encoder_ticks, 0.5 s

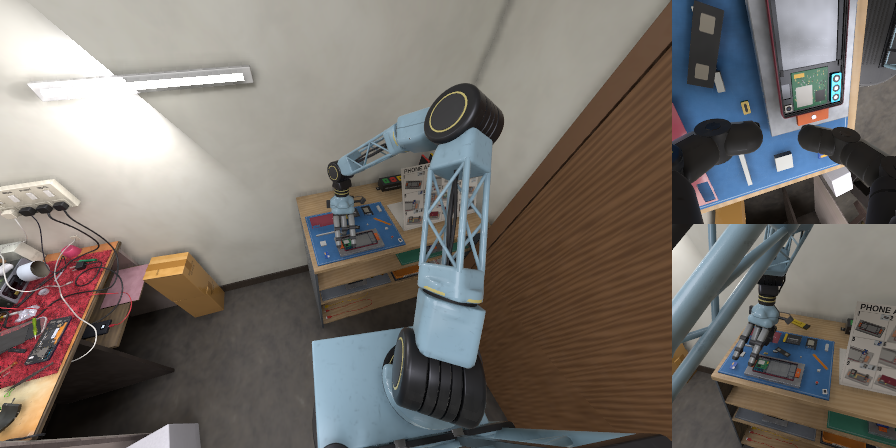R joints 23 50 41 101 -32 59 -146, 653 77 73, -28 1 -96, -96 2 28, 28, tips 0 -30 157, 30 124 157, 0 22 160, -30 124 157. Torso joints 522. Camera 18 193 851, 65 -9 -75, -13 -99 0
2308,2618,2514,3203,1686,2718,390,28,0,-30,157,30,124,157,0,22,160,-30,124,157,522

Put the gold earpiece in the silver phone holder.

2276,2540,2420,3274,1773,2527,766,17,0,-22,158,30,125,156,0,18,160,-30,124,158,522
